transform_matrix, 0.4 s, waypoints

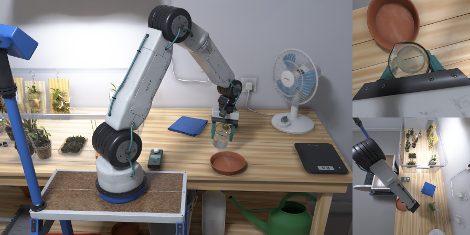R 569 -402 91, -15 12 -98, 2 99 12, 69. Camera -743 -308 873, 88 7 -46, 6 -100 -2
matrix: -0.988 0.022 -0.154 0.569 0.003 0.993 0.119 -0.402 0.155 0.117 -0.981 0.091; gripper: 0.069

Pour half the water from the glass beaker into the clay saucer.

matrix: -1.000 -0.004 -0.025 0.566 -0.008 0.988 0.157 -0.394 0.024 0.157 -0.987 0.088; gripper: 0.030
